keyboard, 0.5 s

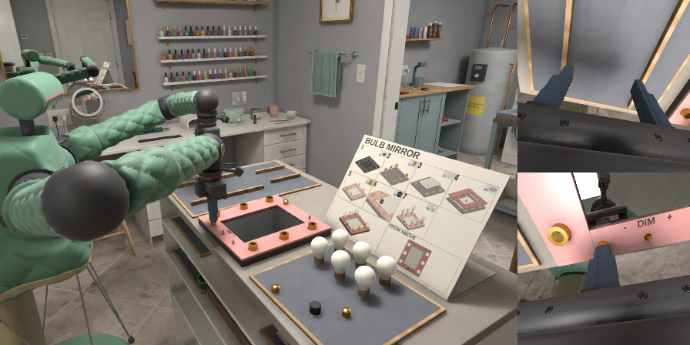R -142 498 974, 0 100 0, 52 0 -85, 0. L -189 420 1298, 0 100 0, 53 0 -85, 78. Base. Camera 552, -1 35 94, 100 2 0

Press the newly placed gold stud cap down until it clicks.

R> d18 r31 s25 z15 L> d2 f1 w1
